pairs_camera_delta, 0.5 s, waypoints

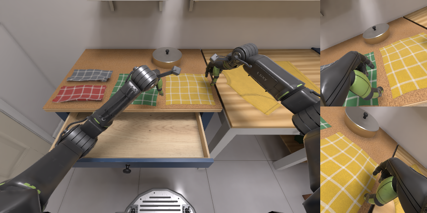R 257 -143 696, -9 64 76, -16 -76 63, 35, tips 15 12 125, 15 81 125, 7 44 74, -10 40 66, -22 39 59. L 3 -89 628, 27 46 85, 13 85 -51, 35, tips 15 -12 124, 15 -81 125, 6 -43 74, -10 -40 66, -22 -39 60. Base. Head 0 50. Camera 1307, 0 -64 -77

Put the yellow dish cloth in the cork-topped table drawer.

R: position x=+0 y=+3 z=+6 grip=+1 thumb thumb_x=+0 thumb_y=+0 thumb_z=+0 index index_x=+0 index_y=+0 index_z=+0 middle middle_x=-1 middle_y=+0 middle_z=-1 ring ring_x=+0 ring_y=+0 ring_z=-1 little little_x=+0 little_y=+0 little_z=-1 | L: position x=+56 y=-55 z=+73 rotation rx=-9.2 ry=+1.7 rz=+21.2 grip=+1 thumb thumb_x=+0 thumb_y=+0 thumb_z=+0 index index_x=+0 index_y=+0 index_z=+0 middle middle_x=+0 middle_y=+0 middle_z=+0 ring ring_x=+0 ring_y=+0 ring_z=+0 little little_x=+0 little_y=+0 little_z=+0 | base forward=+0 left=+0 turn_left=+0.0 | head pan=-0.1 tilt=+0.0
